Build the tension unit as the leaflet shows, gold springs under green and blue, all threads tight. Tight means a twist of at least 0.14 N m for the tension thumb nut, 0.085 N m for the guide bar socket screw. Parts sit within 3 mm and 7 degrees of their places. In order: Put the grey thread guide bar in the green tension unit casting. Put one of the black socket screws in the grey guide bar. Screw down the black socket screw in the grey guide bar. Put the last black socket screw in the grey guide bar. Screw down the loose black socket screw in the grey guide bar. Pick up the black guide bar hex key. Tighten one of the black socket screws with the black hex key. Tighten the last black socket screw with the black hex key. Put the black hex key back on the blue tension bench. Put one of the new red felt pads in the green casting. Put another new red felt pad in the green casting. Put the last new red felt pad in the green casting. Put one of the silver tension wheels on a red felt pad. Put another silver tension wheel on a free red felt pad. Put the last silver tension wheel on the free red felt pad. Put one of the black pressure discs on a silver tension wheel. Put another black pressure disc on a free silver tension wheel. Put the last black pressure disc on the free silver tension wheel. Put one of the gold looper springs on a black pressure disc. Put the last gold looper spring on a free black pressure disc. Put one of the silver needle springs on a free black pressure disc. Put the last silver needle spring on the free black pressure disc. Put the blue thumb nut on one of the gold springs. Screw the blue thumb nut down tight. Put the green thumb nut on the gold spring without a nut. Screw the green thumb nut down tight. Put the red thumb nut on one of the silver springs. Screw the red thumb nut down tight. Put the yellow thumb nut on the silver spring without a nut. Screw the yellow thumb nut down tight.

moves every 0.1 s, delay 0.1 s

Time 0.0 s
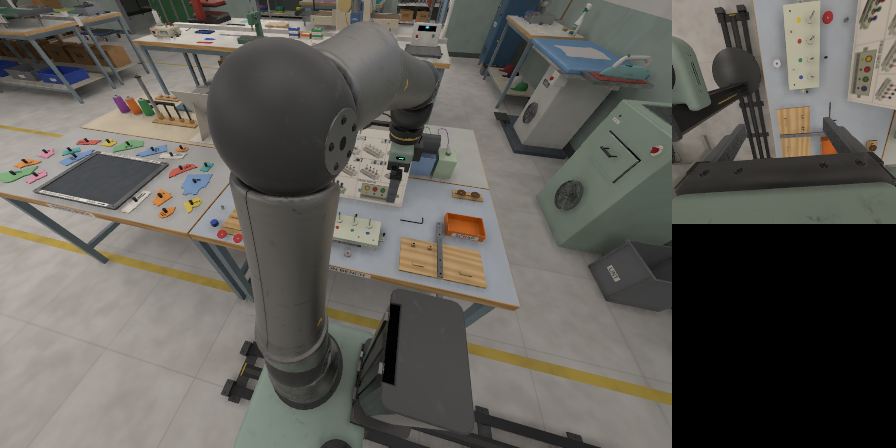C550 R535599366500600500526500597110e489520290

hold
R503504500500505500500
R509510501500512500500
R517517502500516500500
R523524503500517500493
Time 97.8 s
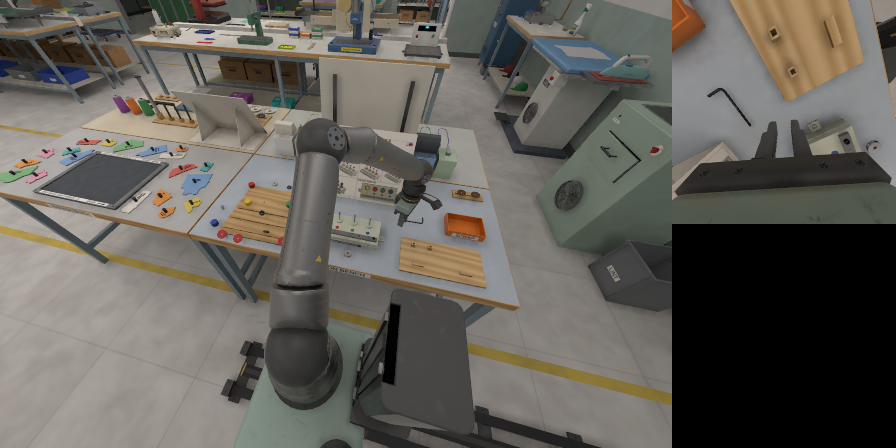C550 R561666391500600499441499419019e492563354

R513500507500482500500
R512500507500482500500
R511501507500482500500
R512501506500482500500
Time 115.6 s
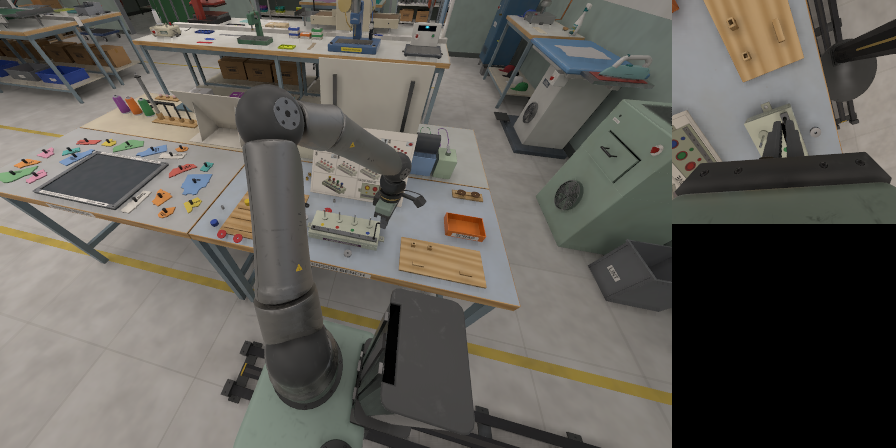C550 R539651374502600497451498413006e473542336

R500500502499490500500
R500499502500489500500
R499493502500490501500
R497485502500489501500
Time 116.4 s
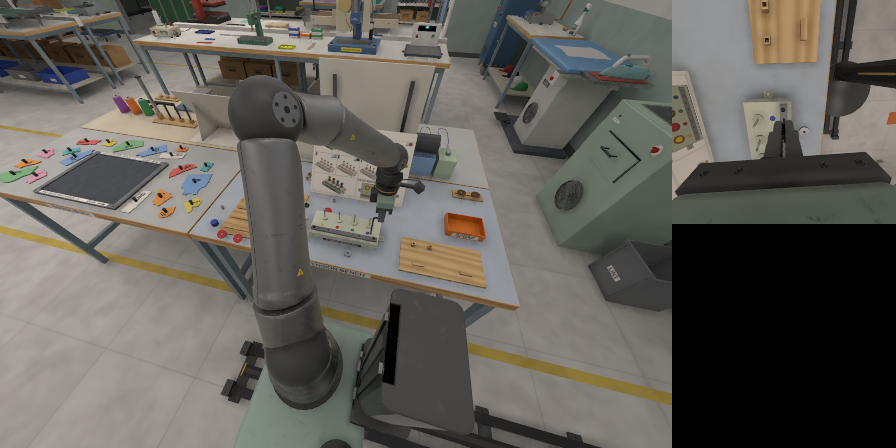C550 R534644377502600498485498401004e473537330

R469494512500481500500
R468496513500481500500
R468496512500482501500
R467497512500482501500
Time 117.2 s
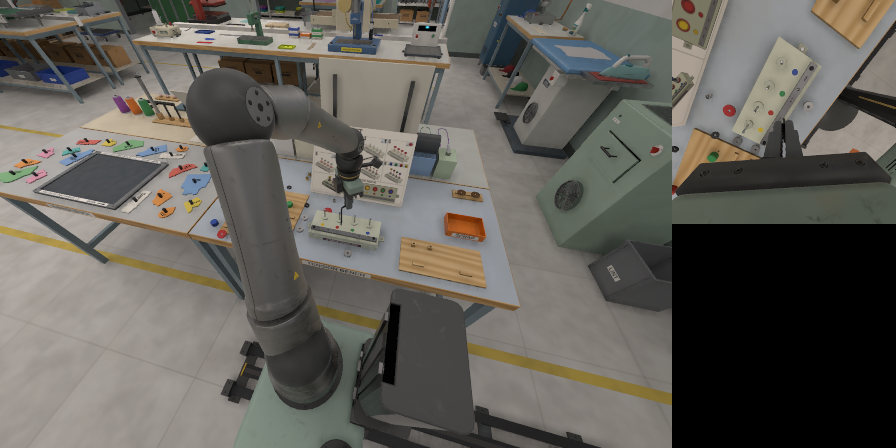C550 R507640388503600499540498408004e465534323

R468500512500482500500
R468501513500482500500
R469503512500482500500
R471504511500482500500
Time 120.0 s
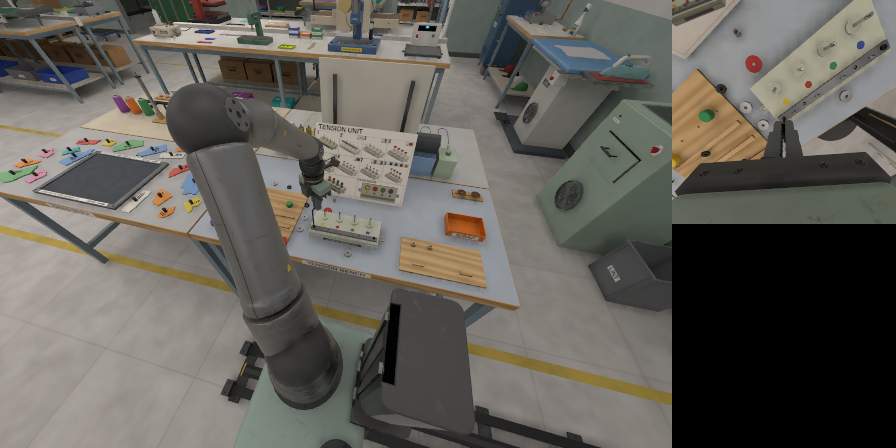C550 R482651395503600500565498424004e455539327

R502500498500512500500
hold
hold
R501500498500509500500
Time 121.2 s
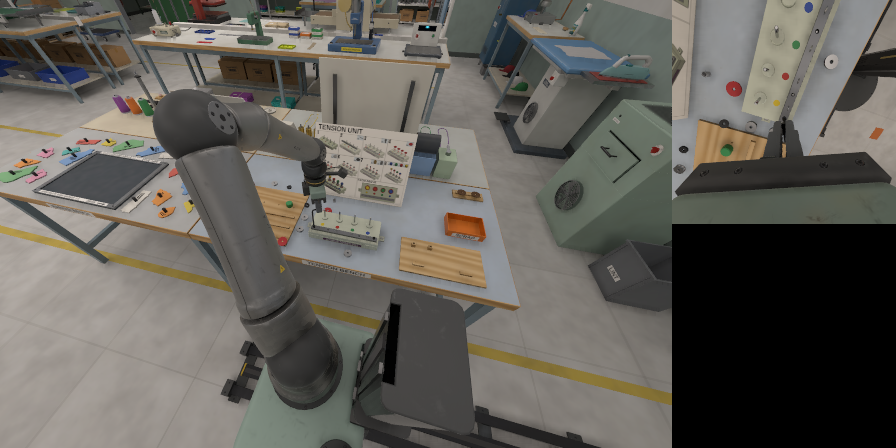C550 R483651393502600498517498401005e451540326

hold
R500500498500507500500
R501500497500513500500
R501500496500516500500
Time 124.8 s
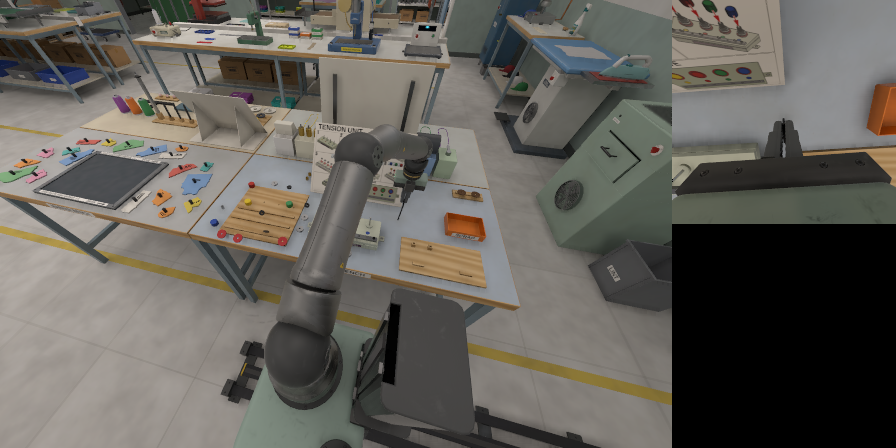C550 R566663415500600500597500477004e510570353

R512502497
R515503496
R518505496
R520508495
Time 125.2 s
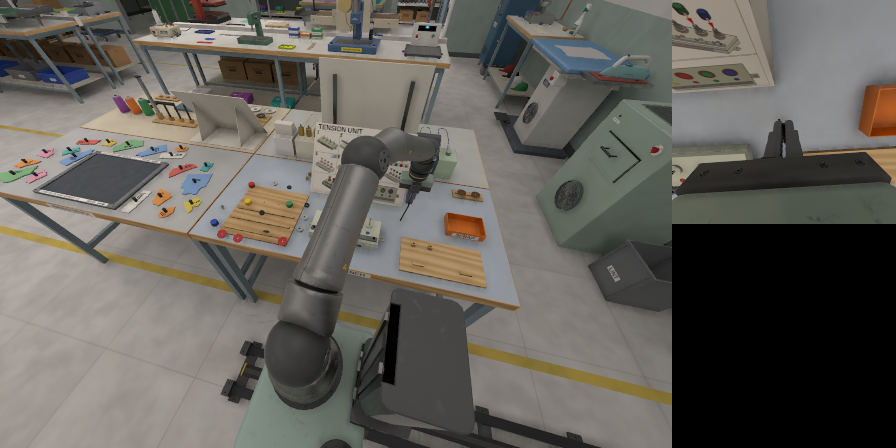C550 R572663414499600500597501477004e513571353

R521510495
R520513495
R519516495
R518517496
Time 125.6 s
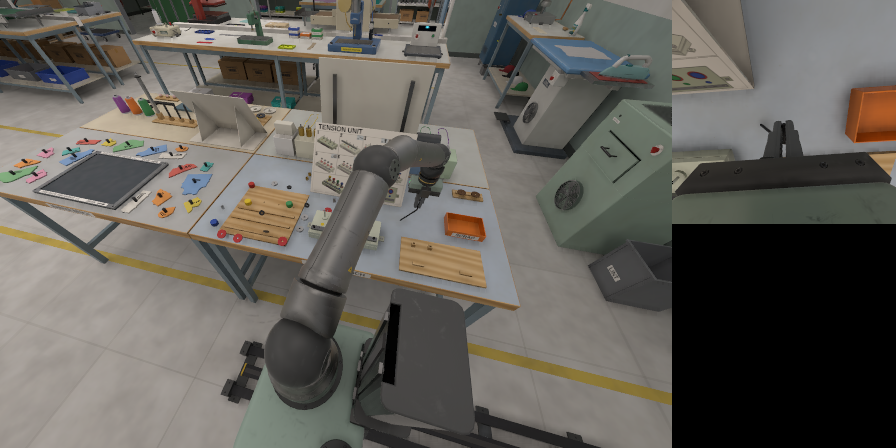C550 R581667412500600500597500476004e520576353

R516518497
R514519497
R512520497
R509520498
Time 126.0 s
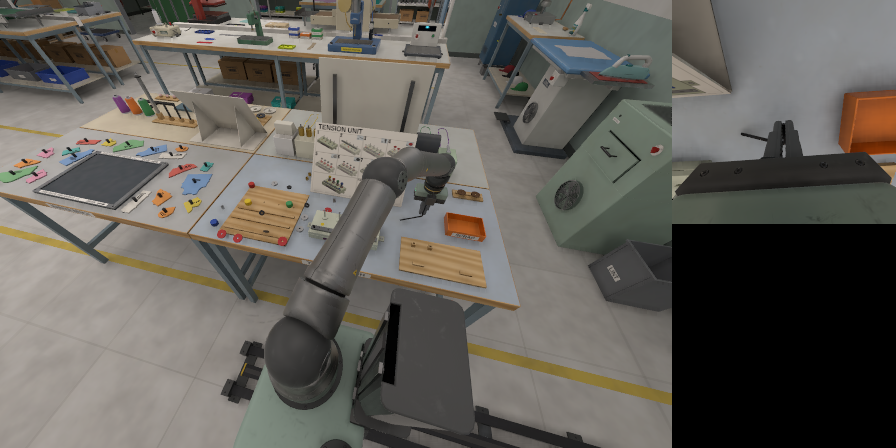C550 R587675410500600500597500477004e525584353

R506519499
R503515500
R502510500500500499514
R501504500500500499511
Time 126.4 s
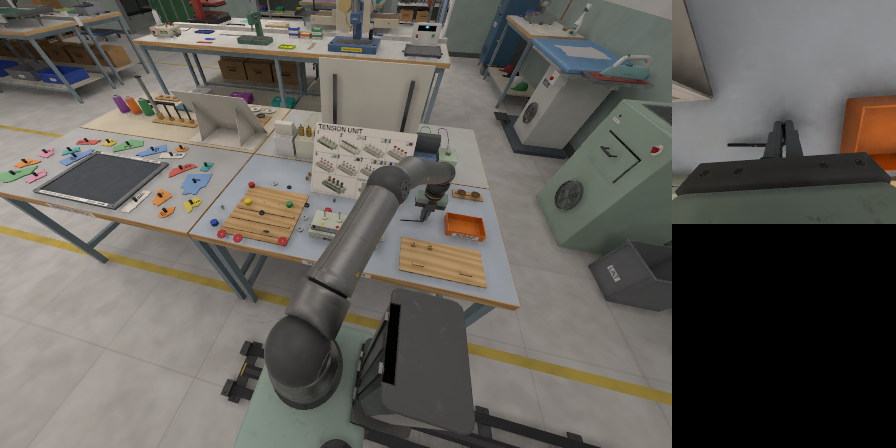C550 R590683410500600500597500477004e528590353

R500501500
hold
hold
hold
R497490500
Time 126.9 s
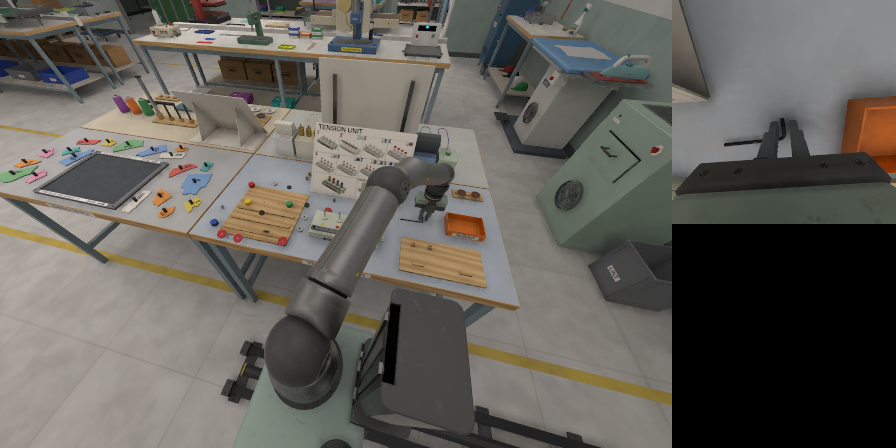C550 R590684410500600500597500477015e528590353

R492481501
R478479503
R464482504
R454485505e465470504
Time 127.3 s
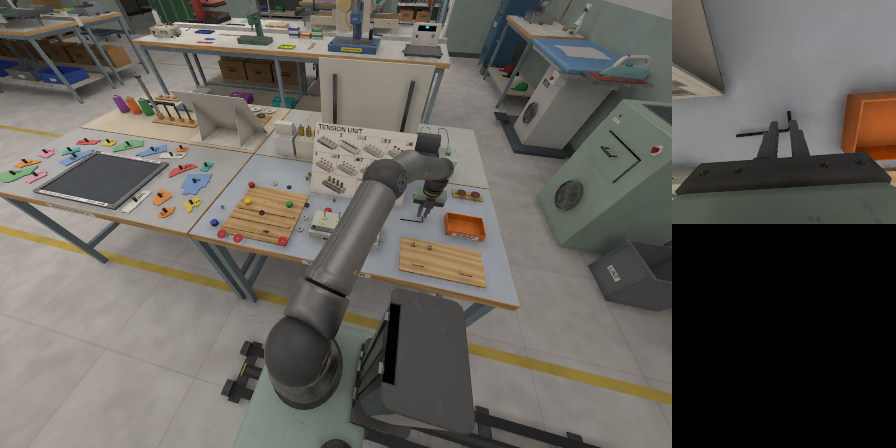C550 R585677410500600500597500476015e524583353

R451490506500500500536e464475504
R449494506e466479504
R449495506
R449495506
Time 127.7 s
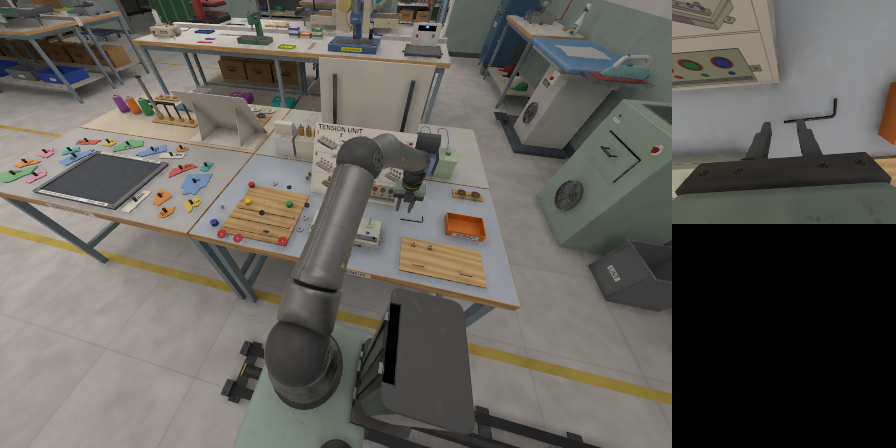C550 R564673413501600500597500476051e509572355

R449496506
R449497506
R449497506
R449496506
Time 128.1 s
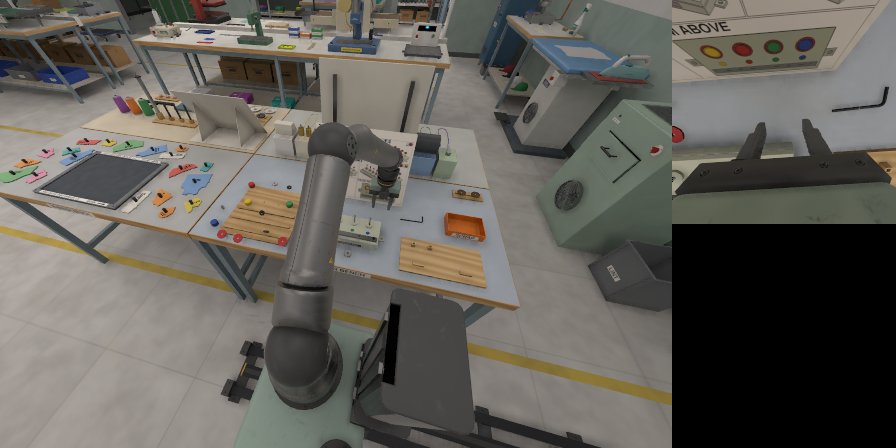C550 R542671416501600500597499476051e495565355

R449496506
R450497506
R450498506
R449498506
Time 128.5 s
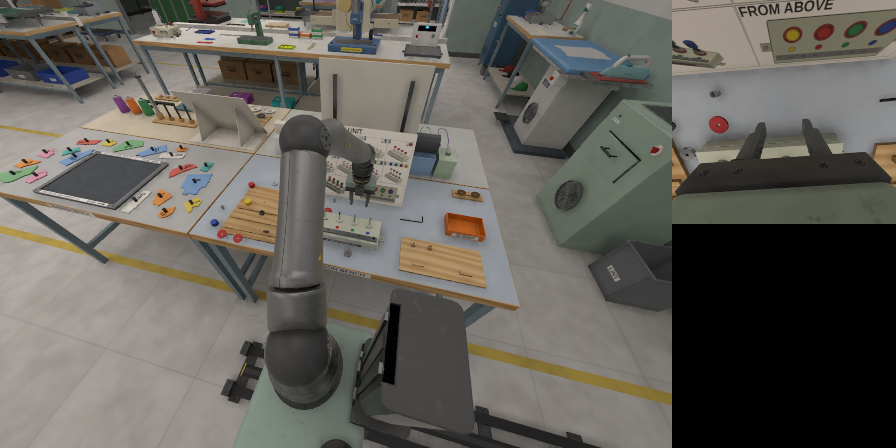C550 R520669419501600500597499476051e482560353

R449499506
R453502506
R460506505
R473509503
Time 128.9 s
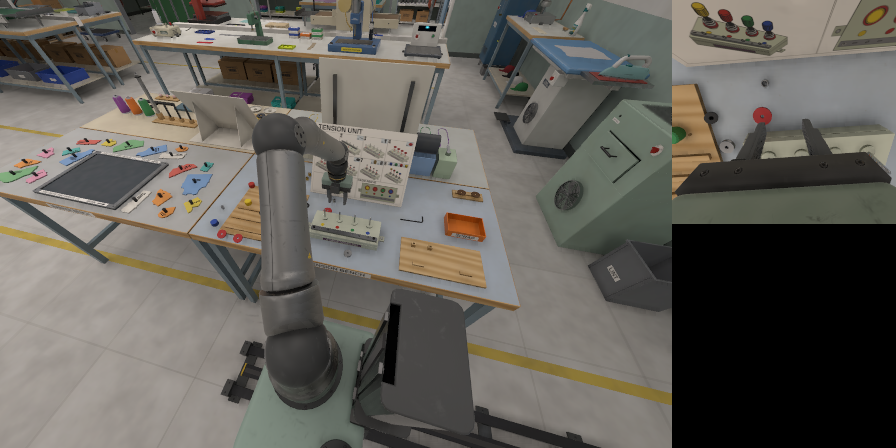C550 R498669421501600500597499476051e470560352

R485511502
R494508501
hold
hold
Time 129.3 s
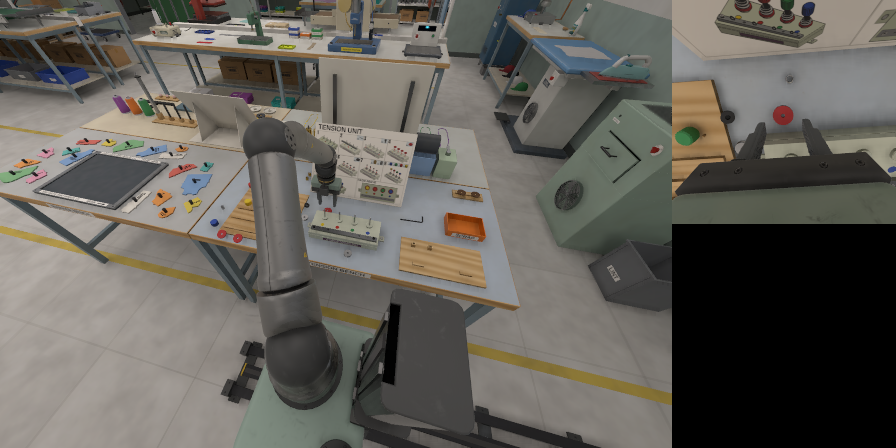C550 R490673422501600500597499476051e466562352

hold
R500511501500500501500
R500523501
R501525501
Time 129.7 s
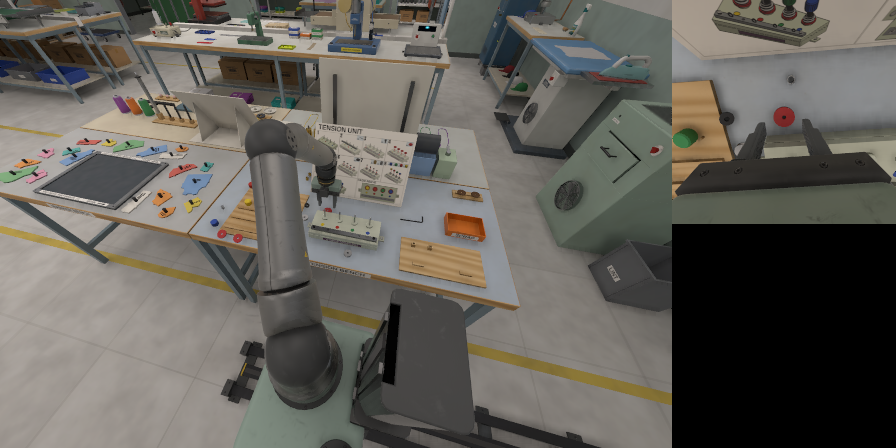C550 R490677423500600500597500476051e466563353

R501520500
R500511500
hold
hold
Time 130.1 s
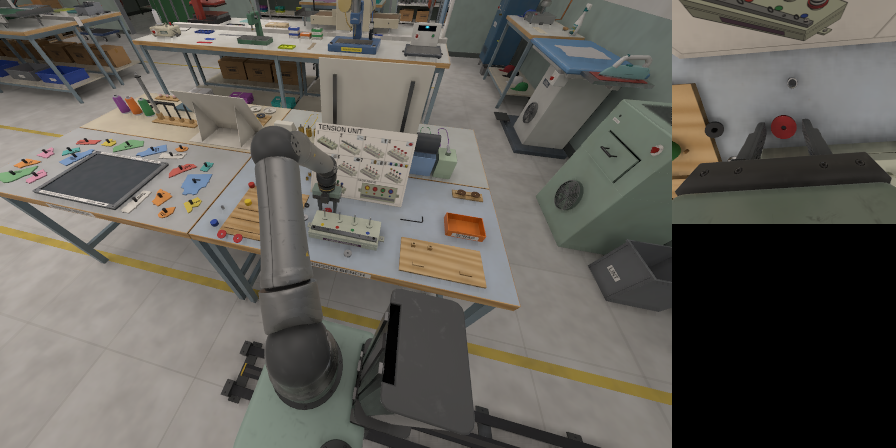C550 R490684423500600500597500477051e467568356

R500500500500500500493
hold
hold
R500500500500500500495
hold
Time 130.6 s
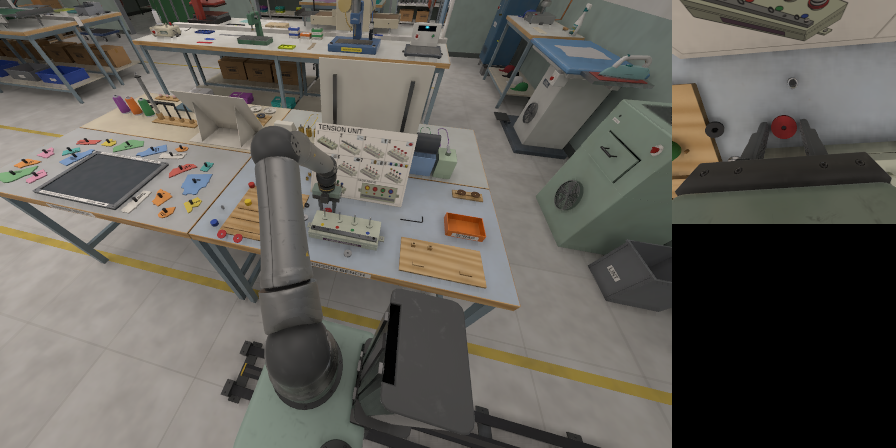C550 R490684423500600500597500477044e467568356

hold
R500500500500500500493
hold
R500500500500500500494
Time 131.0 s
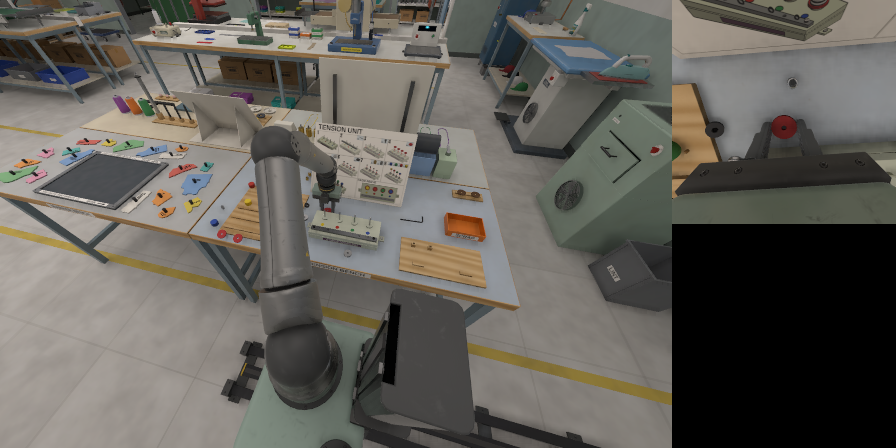C550 R490684423500600500597500477036e467568356

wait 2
R501488499500500500492
R504475497
R513466491
R523464485e506475484
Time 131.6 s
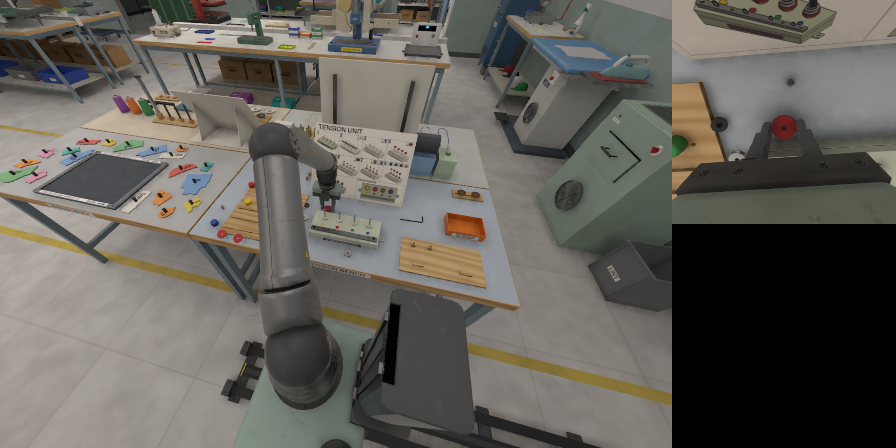C550 R491678422500600500597500476035e467564354

R532468479e510475483
R535475476e516477484
R540481474
R541485472
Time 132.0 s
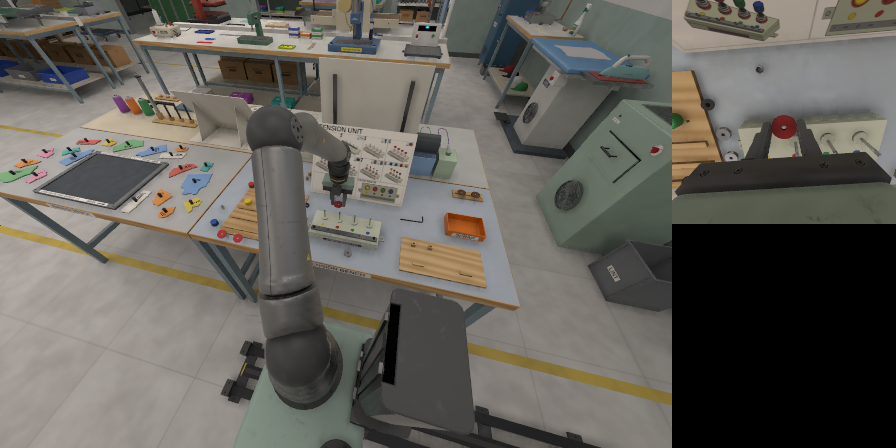C550 R501666415500600501597500476035e472553347

R541489472
R541491472
R539495475
R533499479
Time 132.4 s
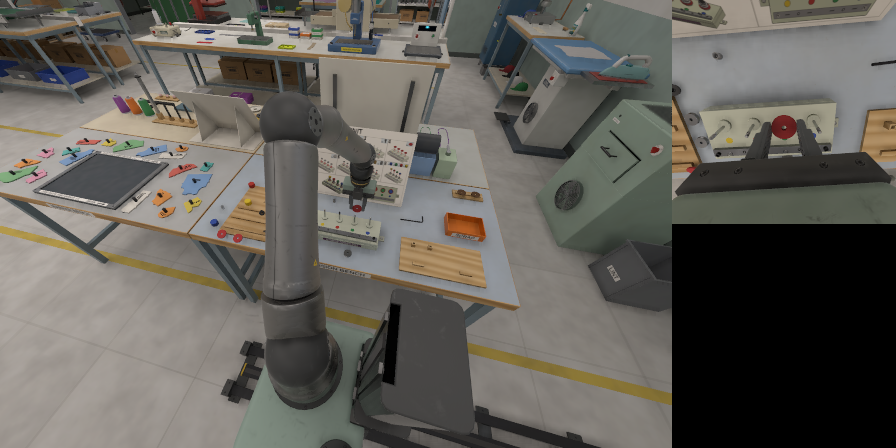C550 R521659401500600500597501477035e481546341

R521505486
R510509492
R504507497
R501503500
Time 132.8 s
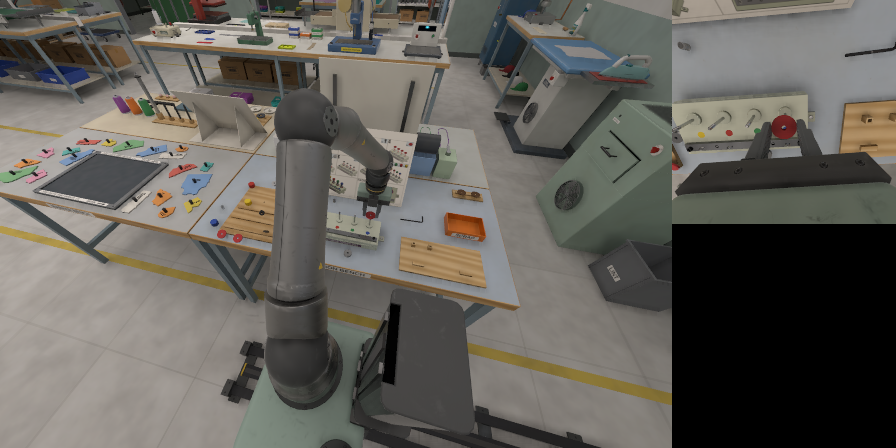C550 R531661394500600500597501477035e487545340

hold
hold
hold
R500501500
R500502500
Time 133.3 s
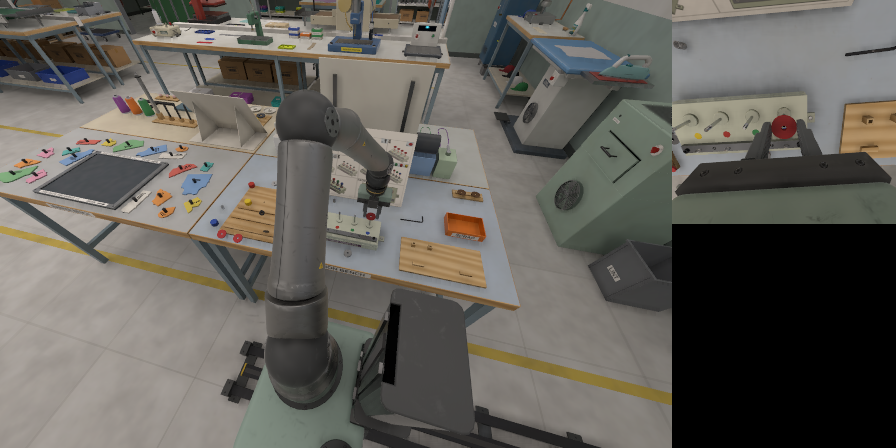C550 R531661394500600500597500477035e487546340

R500504500
R500505500
R500506500
R500506500
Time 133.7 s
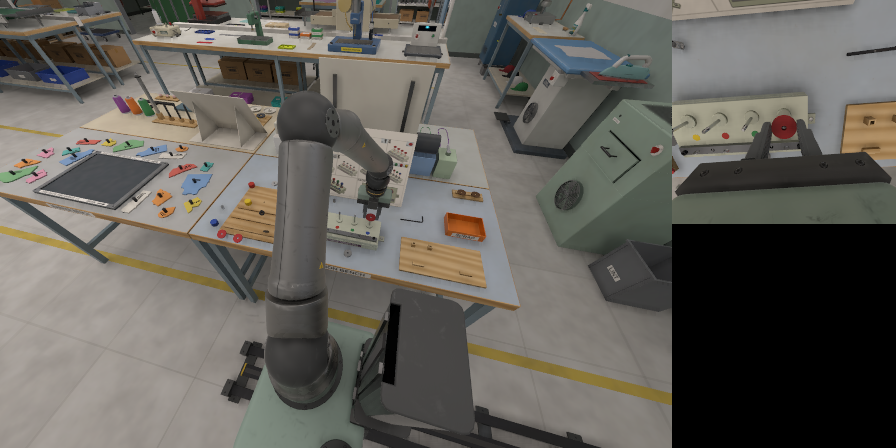C550 R531663394500600500597500476035e487546341

R500505500
R500505500
R500506500
R500506500
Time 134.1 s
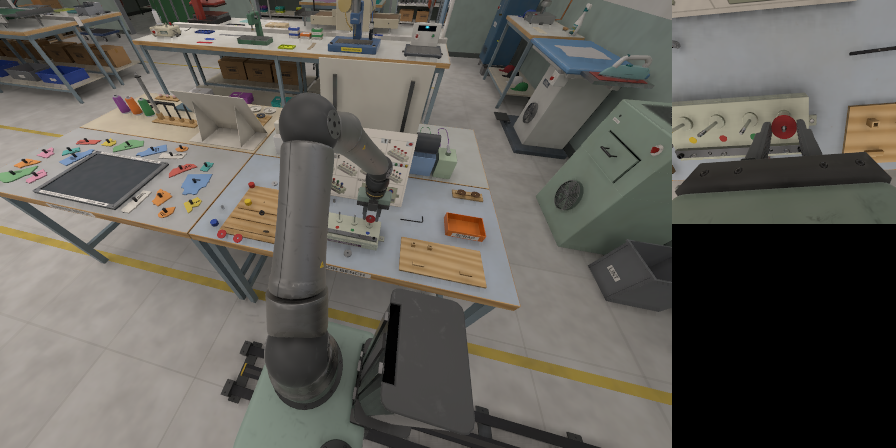C550 R531665394500600500597500476035e487547342

R500500500
hold
hold
hold
